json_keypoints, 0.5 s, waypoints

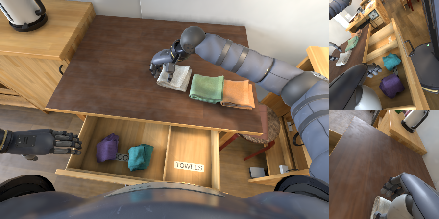R 536 9 884, -3 -4 -100, 50 87 -5, 41, tips 15 19 124, 21 75 125, 4 75 125, -13 76 122, -28 78 109. L 230 350 863, 0 0 -100, -18 98 0, 96, tips 15 22 118, 21 -115 119, 4 -115 120, -12 -116 116, -28 -113 96. Base. Head 0 62. Camera 114 0 1396, 47 0 -88, 0 -100 0
{"right": {"points": [539.7, 13.8, 1004.2, 520.8, -17.6, 886.0, 551.0, 35.2, 882.8], "thumb": [15.3, 19.2, 124.2], "index": [21.1, 74.8, 125.3], "middle": [4.0, 75.5, 125.3], "ring": [-12.5, 76.2, 121.9], "little": [-27.6, 78.1, 109.3]}, "left": {"points": [229.9, 349.8, 983.3, 219.3, 406.7, 863.2, 240.3, 292.6, 863.3], "thumb": [15.4, 21.5, 117.7], "index": [21.1, -114.7, 118.9], "middle": [3.8, -115.2, 119.8], "ring": [-12.5, -115.9, 116.3], "little": [-28.1, -112.8, 96.0]}, "base": [0.0, 0.0, 0.000], "head": [0.000, 1.082]}

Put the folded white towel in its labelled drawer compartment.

{"right": {"points": [617.1, 34.1, 973.9, 596.5, -18.4, 863.4, 618.6, 38.9, 850.0], "thumb": [15.3, 17.7, 124.2], "index": [21.1, 75.8, 125.3], "middle": [4.0, 75.7, 125.3], "ring": [-12.6, 76.0, 121.9], "little": [-27.6, 77.9, 109.3]}, "left": {"points": [230.0, 350.0, 983.1, 219.4, 406.8, 863.0, 240.4, 292.8, 863.2], "thumb": [15.4, 21.7, 117.6], "index": [21.1, -114.2, 119.2], "middle": [3.9, -115.7, 119.6], "ring": [-12.6, -115.8, 116.0], "little": [-28.2, -112.4, 96.3]}}
